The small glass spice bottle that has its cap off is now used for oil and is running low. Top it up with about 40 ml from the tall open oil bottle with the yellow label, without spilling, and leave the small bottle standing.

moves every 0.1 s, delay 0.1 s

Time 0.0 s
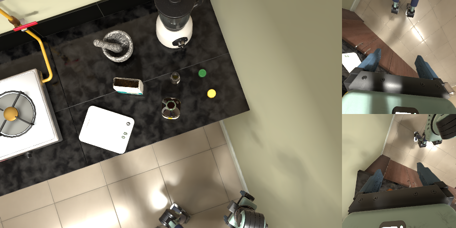C586 R558798187500600500443500418094e542765119 L441798141500600500443500418094e463775079

hold
R497503505502501501500
R493508512505503502500
R486515522509506505500
R481521531513509507500
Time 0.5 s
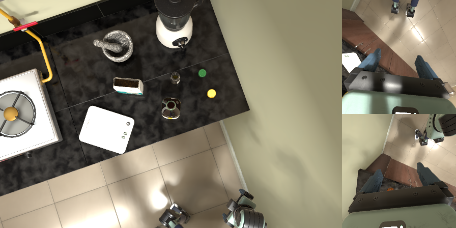C586 R557800190499600503442502419094e542765119 L441798141500600500443500418094e463775079

R477525537515511508500
R476526540517512508500
R475526541517512509500
R476526542518513509500e493500497
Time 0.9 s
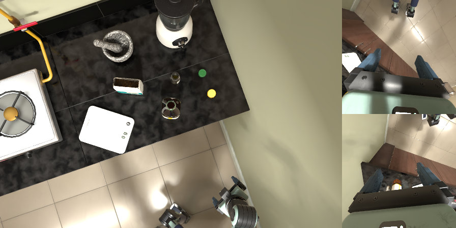C586 R548809204491597524430511429094e541765117 L441798141500600500443500418094e463775079

R475526542517512509500
R476526542517513509500
R475525541517512509500
R476525541518512509500
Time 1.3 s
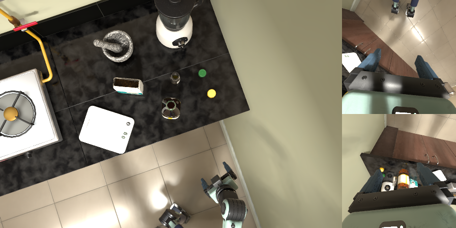C586 R540818218486589544419515443094e539765118 L441798141500600500443500418094e463775079

R475523539518512509500
R474519536518512509500
R471514532518512509500
R469509528518512508500
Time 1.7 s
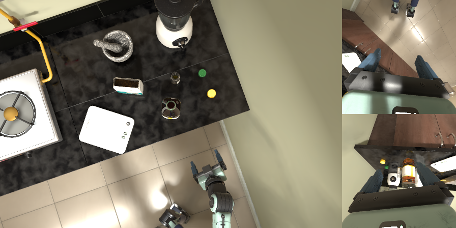C586 R531825231485576564410517459094e538765121 L441798141500600500443500418094e463775079

R467507525517512508500
R467505524517512508500
R467505523517512509500
R467504523518512509500
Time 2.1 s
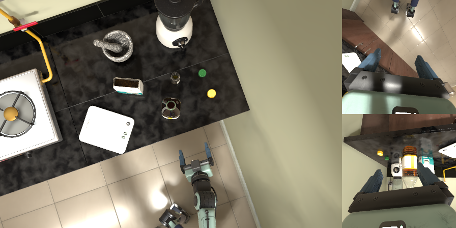C586 R521827239489562578405515474094e535765123 L441798141500600500443500418094e463775079

R467504523518512509500
R467504523517512509500
R468504523517511509500e465509522
R468504521516511508500e468511524
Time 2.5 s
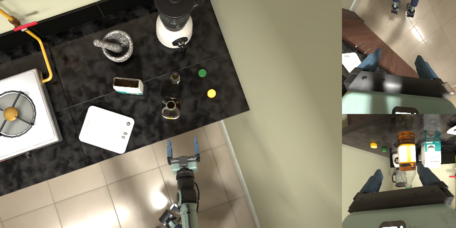C586 R510828247496544590401509491094e523767128 L441798141500600500443500418094e463775079

R472504518515510507500e474511523
R477503514512508506500e478510519
R485502509508505504500e486507513
hold
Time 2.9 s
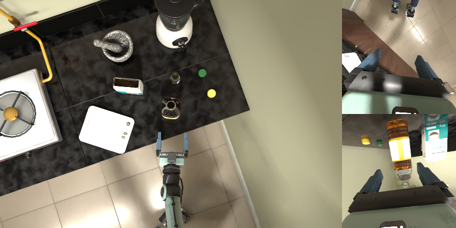C586 R501830254504527596400500504094e512771137 L441798141500600500443500418094e463775079

hold
R499500500
hold
hold
Re506498503
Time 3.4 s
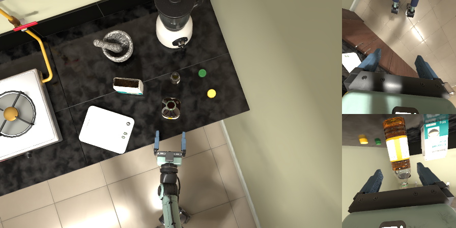C586 R500830254504526597400500505094e511772138 L441798141500600500443500418094e463775079

Re516496507
Re526494512
Re532495515
Re533496517
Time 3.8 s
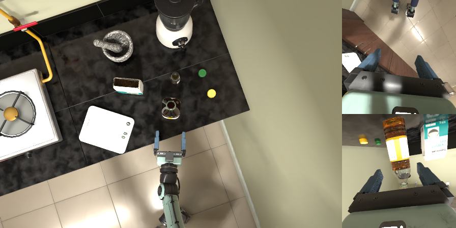C586 R500830254504526597400500504094e515771139 L441798141500600500443500418094e463775079

Re533498517
Re530499517
Re528500516
Re524501514
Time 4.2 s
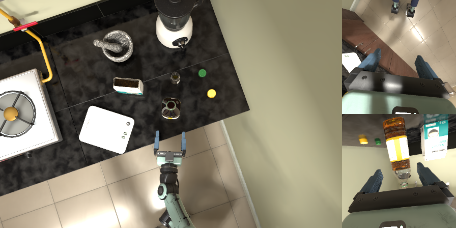C586 R500830254504526596400500504094e529770146 L441798141500600500443500418094e463775079

Re520502512
R499502504500501500500
R497506513500504500500
R496510524500506500500
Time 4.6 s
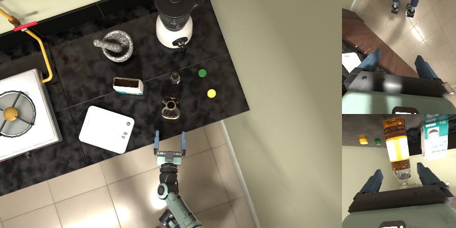C586 R500830255505526596400500506094e535771152 L441798140500600500443500418094e463775079

R497515533500506500500e530533562
R500517538e524536557
R502517540
R503515539
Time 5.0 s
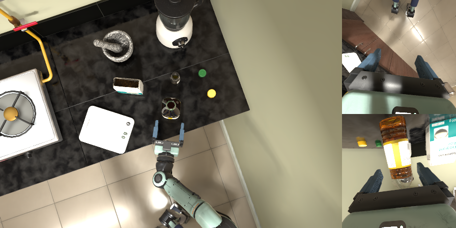C586 R499836267511526596401500511094e545783172 L441798141500600500443500418094e463775079

R504513536
R504510532
R503508528
R503507524
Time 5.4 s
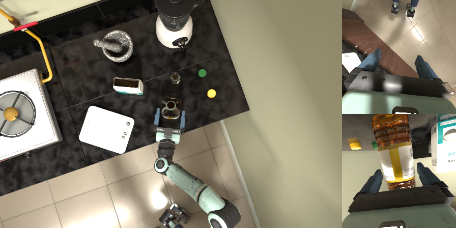C586 R501840279511526596401500511094e547791181 L441798141500600500443500418094e463775079

R502506522
R502505518
R501503512
hold
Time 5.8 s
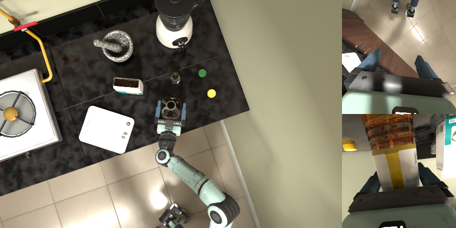C586 R502842286511526596401500511094e547796185 L441798141500600500443500418094e463775079

hold
R500500500500501500500
hold
R500500500
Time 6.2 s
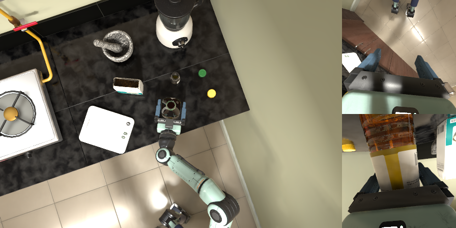C586 R502842286511526596401500511094e547796185 L441798141500600500443500418094e463775079

hold
R500500499500500500495
hold
R500500500500500500495
hold
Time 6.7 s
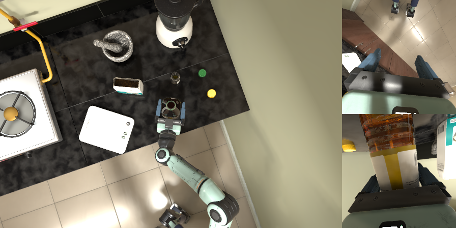C586 R501842286511526596401500512085e547796185 L441798141500600500443500418094e463775079

R501500500500500500495
R500500500
R501500500500500500495
hold
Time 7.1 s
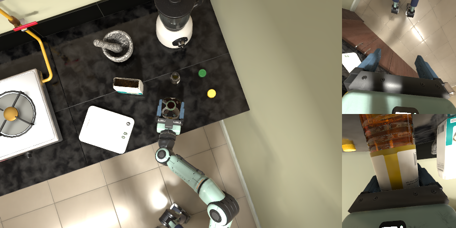C586 R501842286511526596401500512081e547796185 L441798141500600500443500418094e463775079

R499497499500500500495e503500500
R497488498
R490482495500500500495
R476481489
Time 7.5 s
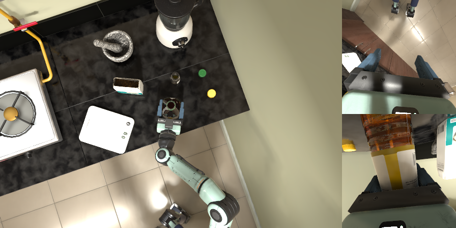C586 R501841286511527596401500512077e547795185 L441798141500600500443500418094e463775079

R465486482501500500505
R461493480
R465498483
R473504487
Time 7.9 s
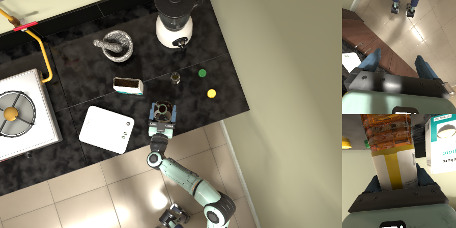C586 R492837281512526596401500512077e543795185 L441798141500600500443500418094e463775079

R481509490500499501500
R490512494e497510507
R496511497
R500507499
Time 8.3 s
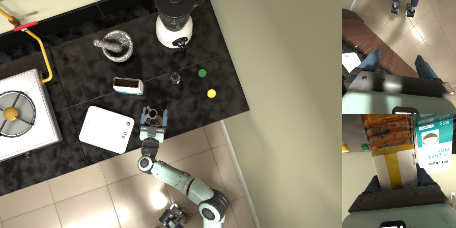C586 R484840278511526596401500511077e539799188 L441798141500600500443500418094e463775079

hold
hold
R500501499500500500517
hold
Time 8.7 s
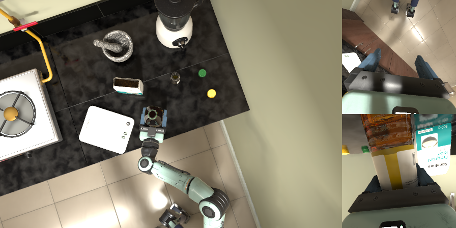C586 R484842278511526596401500511077e540800188 L441798141500600500443500418094e463775079

hold
hold
R500500497
R499497486
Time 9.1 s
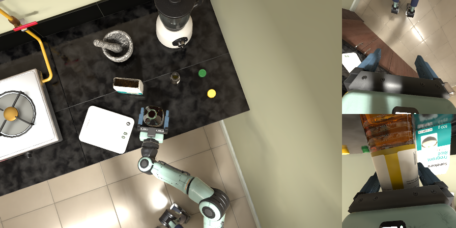C586 R484842277511525596401500511094e540800188 L441798141500600500443500418094e463775079

R497491472
R495486456
R497483447
R505483444499498500500e505461462
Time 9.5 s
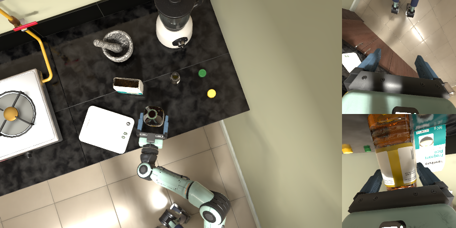C586 R483838267510525596401499511094e540792182 L441798141500600500443500418094e463775079

R517486448498496500500
R531493460498494499500
R540499471497492499500
R546505491496490499500e477461421
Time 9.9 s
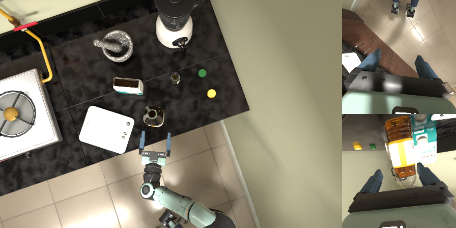C586 R487834252506526596400499507094e541779168 L441798141500600500443500418094e463775079

R550508508493488499500e484478445
R551510524492486499500
R549511533492485499500
R543512533492486499500
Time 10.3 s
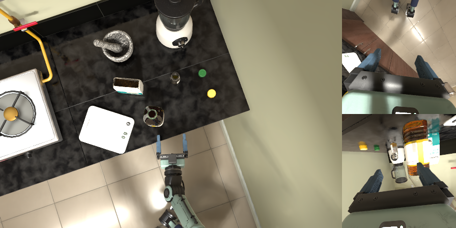C586 R505836254491533594400501491094e536769147 L441798141500600500443500418094e463775079

R536511530494488498500
R531509526495490498500
R526508527495491499500
R519508534495491499500
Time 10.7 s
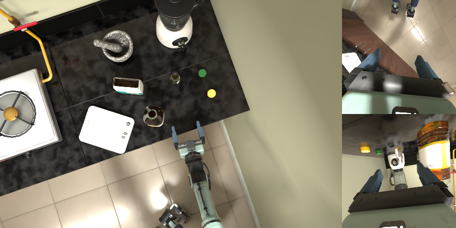C586 R518840264479540589403501476094e542772153 L441798141500600500443500418094e463775079

R512510541495491499500
R499510548496493499500
R488510553497495499500e498528544
R478508554498497500500
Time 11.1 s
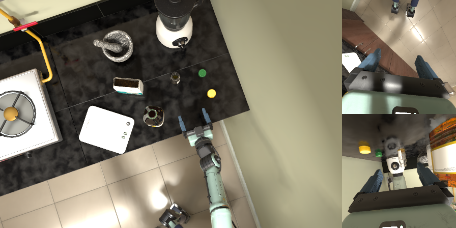C586 R521843278471545584406500467094e544779167 L441798141500600500443500418094e463775079

R476507553499497500500
R479505546e491531536
R484504538500498500500
R488502524
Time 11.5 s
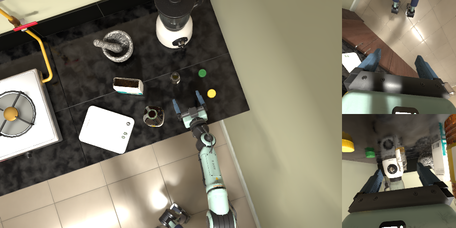C586 R515846296469547583406500465094e541790180 L441798141500600500443500418094e463775079

R492500512
hold
hold
hold
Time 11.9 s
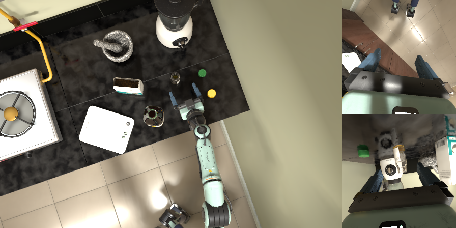C586 R512846300468547582407500463094e540792182 L441798141500600500443500418094e463775079

R494504509499500500500
R488509519499500500495
R482514530
R481516535500500500495
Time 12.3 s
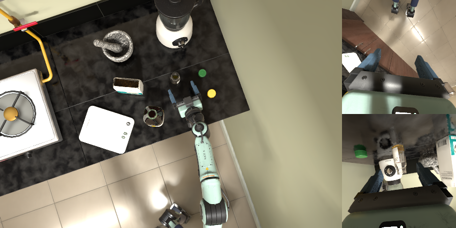C586 R509849305468547582407500463089e536797186 L441798141500600500443500418094e463775079

R483515535501500500495
R486514531501500500495
R489512527501500500495
R490509522500500500495
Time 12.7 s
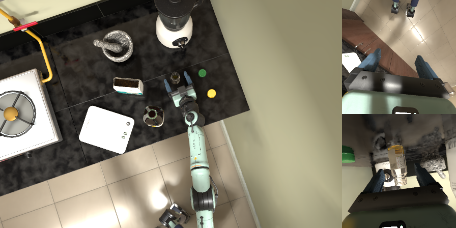C586 R504854316468547582407500463079e529812195 L441798141500600500443500418094e463775079

R494506514500500500495
R496502506500500500495
R499500501500500500497
hold
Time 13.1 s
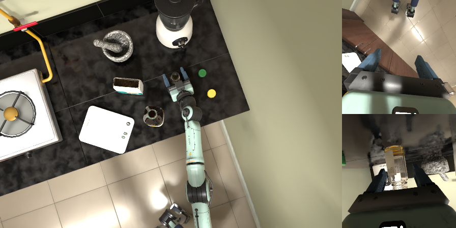C586 R502855320468547582407500463071e527819197 L441798141500600500443500418094e463775079

hold
R500500500500500500460
R500500500500500500460
R500500500500500500460
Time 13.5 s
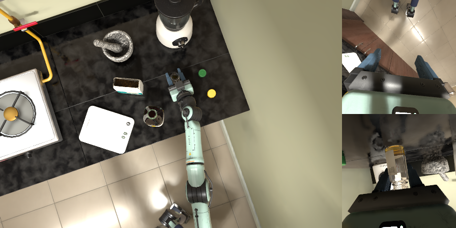C586 R502855320468547582407500463044e527819197 L441798141500600500443500418094e463775079

R500500500500500500490
R501498499500500500490
R503490494500500500490
R506480487
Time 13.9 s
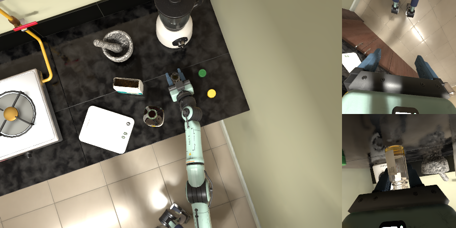C586 R503855320468548582407500463044e527819197 L441798141500600500443500418094e463775079

R512473473
R517473459
R520479447500500501500e535432460
R520485441
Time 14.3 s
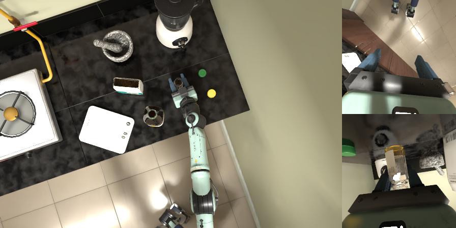C586 R508846308468547582407500464044e533799187 L441798141500600500443500418094e463775079

R518492438500499500500
R516496438500498499500
R515500438
R516500437500498500500
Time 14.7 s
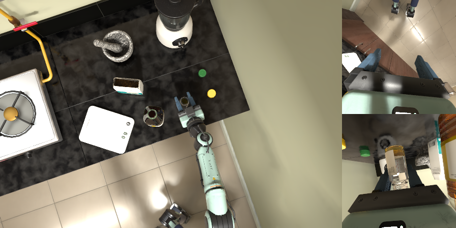C586 R513843289467547582407500463044e542786176 L441798141500600500443500418094e463775079

R510500438499498500500
R500499439500497500500
R480500446500496500500
R462500454500495500500
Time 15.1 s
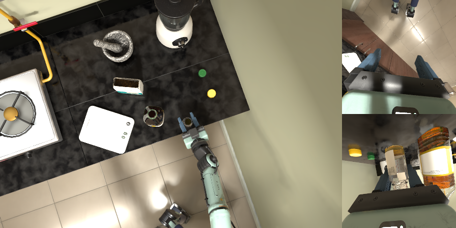C586 R515843268465547581408500460044e544775160 L441798141500600500443500418094e463775079

R448500462500494500500
R443500465500494500500
R442500465500494500500
R443499464500494500500
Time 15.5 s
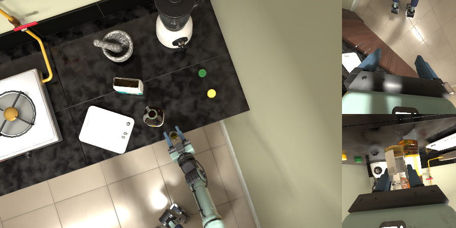C586 R498843254459547579411500454044e543771152 L441798141500600500443500418094e463775079

R441499471500494500500
R440499481500495500500
R441500497500496500500
R445500510
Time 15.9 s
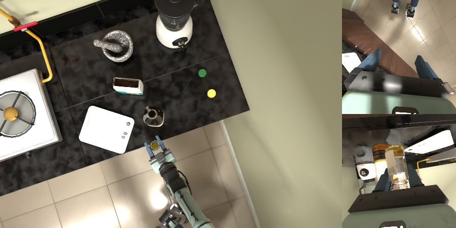C586 R475843245454547576415500448044e539771153 L441798141500600500443500418094e463775079

R449499520
R447499525500499500500
R443499528
R441500529500498500500e480540550
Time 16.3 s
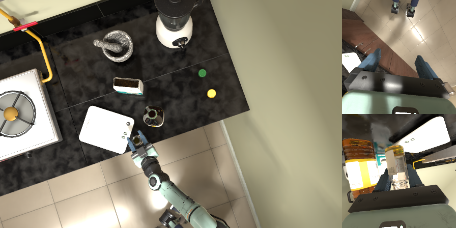C586 R459843252453547575415500447044e539778165 L441798141500600500443500418094e463775079

R441501529
R443501528
R446500526500499500500
R451501524
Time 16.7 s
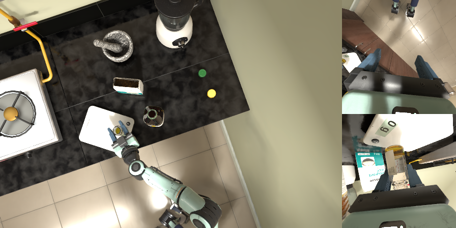C586 R437843263452547574416500446044e527795183 L441798141500600500443500418094e463775079

R460505520
R472513514
R484518508
R493519504
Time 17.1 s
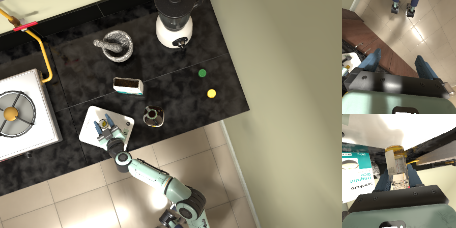C586 R426847269452547574416500445044e518805188 L441798141500600500443500418094e463775079

R498516502
hold
hold
hold
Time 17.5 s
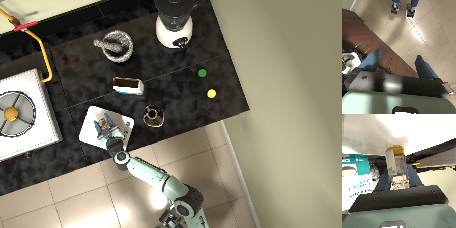C586 R425851269452547574416500445044e517807189 L441798141500600500443500418094e463775079

R500501500500500500524
hold
hold
hold
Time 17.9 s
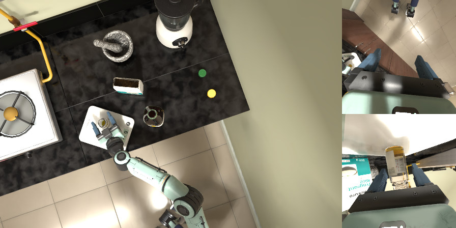C586 R425851269452547574416500445068e517807189 L441798141500600500443500418094e463775079

R502498497
R507492490
R514483480500500500526
R523474469500501500500e527465483
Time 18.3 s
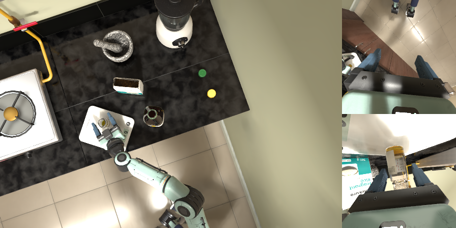C586 R426850267452547574416500445071e517806189 L441798141500600500443500418094e463775079

R532471464501504500500
R542474467503510501500
R549479473505515501500
R553484479507519502500
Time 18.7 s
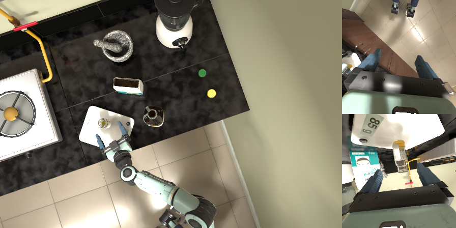C586 R439840255458544579412501453094e528789179 L441798141500600500443500418094e463775079

R554486482507521502500
R554488484507522502500
R553488484507522502500
R553488484507522501500
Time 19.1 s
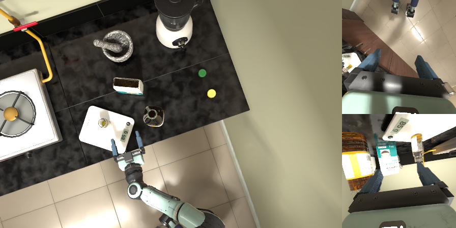C586 R455836249475537589404501473094e532782171 L441798141500600500443500418094e463775079

R552489487507522501500
R548491492506521501500
R541493498506520501500
R532495502505517501500
